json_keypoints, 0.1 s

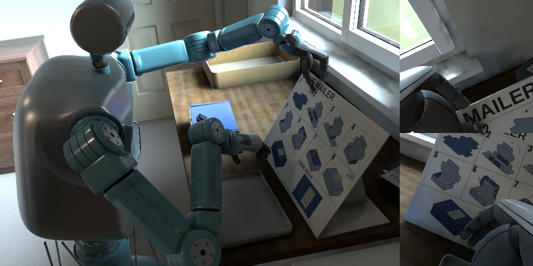R 485 -51 837, 10 42 -90, 99 -2 10, 46, tips 15 17 125, 21 77 125, 4 77 125. L 710 12 998, 2 -30 -95, -99 -14 3, 0, tips 16 -36 124, 21 -51 125, 4 -50 124. Base. Camera 269 -925 1457, 8 86 -50, 98 -16 -10
{"right": {"points": [473.3, -101.4, 945.8, 452.8, -50.6, 834.1, 518.0, -51.8, 840.8], "thumb": [15.4, 16.8, 124.7], "index": [21.3, 77.3, 125.2], "middle": [4.4, 77.4, 125.2]}, "left": {"points": [707.7, 47.5, 1112.8, 700.1, 10.3, 998.6, 719.9, 13.1, 998.1], "thumb": [15.9, -36.0, 123.9], "index": [20.7, -51.3, 124.8], "middle": [4.3, -50.4, 124.4]}, "base": [0.0, 0.0, 0.000]}

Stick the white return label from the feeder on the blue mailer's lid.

{"right": {"points": [470.6, -122.0, 946.6, 463.8, -73.6, 833.6, 517.6, -74.2, 843.4], "thumb": [15.4, 22.7, 124.7], "index": [21.3, 72.5, 125.2], "middle": [4.4, 72.5, 125.2]}, "left": {"points": [707.3, 57.8, 1112.8, 700.3, 20.8, 998.5, 720.3, 23.7, 998.1], "thumb": [16.8, -52.5, 117.9], "index": [19.9, -41.7, 120.9], "middle": [4.5, -45.3, 121.7]}, "base": [-0.1, 0.1, 0.000]}
